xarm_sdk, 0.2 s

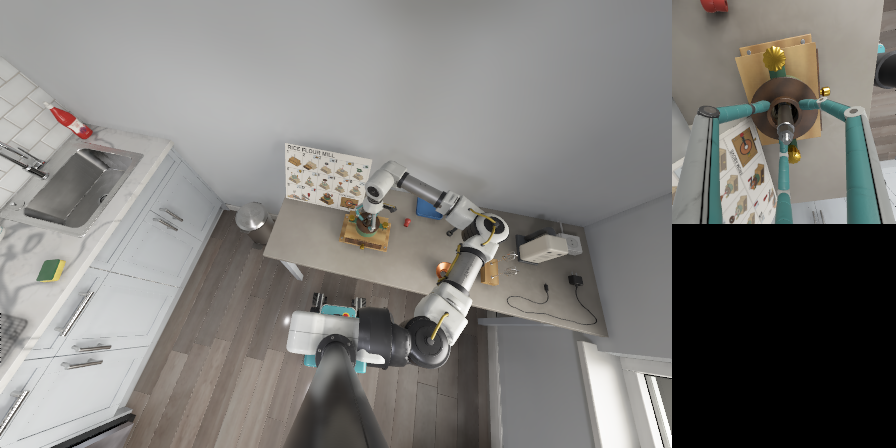R 489 -96 137, -1 0 -100, -68 73 1, 47, tips 0 -30 199, 28 15 199, -25 14 198. Base. Camera 41 0 1078, 40 5 -91, 11 -99 0
arm.set_servo_cartesian([489.3, -95.9, 136.6, 179.6, -0.7, -137.0])
arm.set_gripper_position(230)
arm.move_thumb(0.0, -30.3, 198.5)
arm.move_index(27.7, 15.2, 198.7)
arm.move_middle(-24.9, 13.7, 198.1)
base.move(0.0, 0.0, 0.0)

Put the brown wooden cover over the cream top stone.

arm.set_servo_cartesian([489.1, -95.4, 135.6, 179.5, -0.8, -136.9])
arm.set_gripper_position(259)
arm.move_thumb(0.0, -33.9, 198.4)
arm.move_index(30.7, 16.9, 198.8)
arm.move_middle(-27.9, 15.1, 198.2)
base.move(-0.1, 0.0, 0.0)
